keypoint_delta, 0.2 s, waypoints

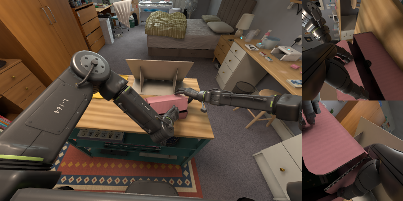R 183 498 455, -38 87 30, -69 -49 54, 68, tips 13 1 104, 17 83 105, 4 82 105, -10 82 102, -23 81 89. L 84 487 333, -26 63 73, -93 2 -36, 73, tips 12 3 105, 16 -84 105, 5 -82 105, -10 -82 102, -23 -83 88. Base. Camera 1404, 0 75 66, 100 0 0

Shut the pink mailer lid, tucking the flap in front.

R499506501500501498495495503t502497500i500500500m500500500r500500500l500501499 L498503511495504495503505499t500500500i502502501m499498501r500500500l500500500 B500500500
